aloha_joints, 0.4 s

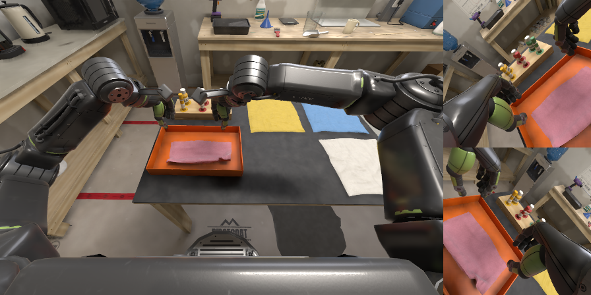R joints 96 27 -86 110 -115 75 -116, 474 6 153, 0 2 -100, 92 40 1, 31, tips 15 24 124, 21 70 126, 4 70 125, -13 70 121, -28 72 110. L joints 62 46 -44 120 55 -95 45, 480 185 153, 2 -1 -100, -98 18 -2, 31, tips 15 -23 124, 21 -70 126, 4 -70 126, -12 -70 122, -28 -73 109. Torso joints 353. Base. Head 0 52. Camera 98 3 494, 61 0 -79, 0 -100 0
[1.089, 0.810, -0.763, 2.101, 0.964, -1.659, 0.781, 0.33, 0.015, -0.023, 0.124, 0.021, -0.070, 0.126, 0.004, -0.070, 0.126, -0.012, -0.070, 0.122, -0.028, -0.073, 0.109, 1.680, 0.464, -1.506, 1.919, -2.008, 1.312, -2.030, 0.32, 0.015, 0.024, 0.124, 0.021, 0.070, 0.126, 0.004, 0.070, 0.125, -0.013, 0.070, 0.121, -0.028, 0.072, 0.110, 0.353, 0.000, 0.000, 0.000, 0.000, 0.909]

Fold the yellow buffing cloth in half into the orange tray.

[1.099, 0.794, -0.773, 2.098, 0.955, -1.672, 0.789, 0.33, 0.015, -0.023, 0.124, 0.021, -0.070, 0.126, 0.005, -0.070, 0.125, -0.012, -0.071, 0.122, -0.028, -0.073, 0.109, 1.678, 0.480, -1.504, 1.928, -2.007, 1.306, -2.034, 0.32, 0.015, 0.024, 0.124, 0.021, 0.069, 0.126, 0.004, 0.071, 0.125, -0.012, 0.070, 0.121, -0.028, 0.072, 0.110, 0.353, 0.000, -0.062, 0.000, 0.002, 0.909]
